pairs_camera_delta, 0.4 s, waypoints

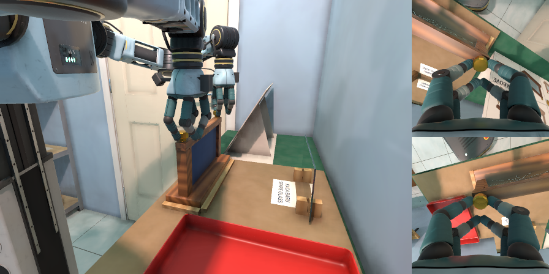R -35 -6 467, 0 96 29, 51 -25 82, 19, tips 19 -17 130, 19 18 131, -19 6 127, -19 -6 127. L 55 -85 719, 0 96 29, -15 -29 95, 20, tips 19 18 131, 19 -18 131, -19 -7 127, -19 6 127. Base. Camera 328, -1 -96 -29

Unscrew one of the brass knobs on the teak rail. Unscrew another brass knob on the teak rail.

R: position x=-2 y=+1 z=-1 rotation rx=+0.0 ry=+5.0 rz=+1.6 grip=-1 thumb thumb_x=+0 thumb_y=-1 thumb_z=+0 index index_x=+0 index_y=+2 index_z=+0 middle middle_x=+0 middle_y=+2 middle_z=+0 ring ring_x=+0 ring_y=-1 ring_z=+0 | L: position x=+0 y=+1 z=-2 rotation rx=+0.0 ry=+5.0 rz=+1.6 grip=-1 thumb thumb_x=+0 thumb_y=+1 thumb_z=+0 index index_x=+0 index_y=-2 index_z=+0 middle middle_x=+0 middle_y=-1 middle_z=+0 ring ring_x=+0 ring_y=+1 ring_z=+0 | base forward=+0 left=+0 turn_left=+0.0
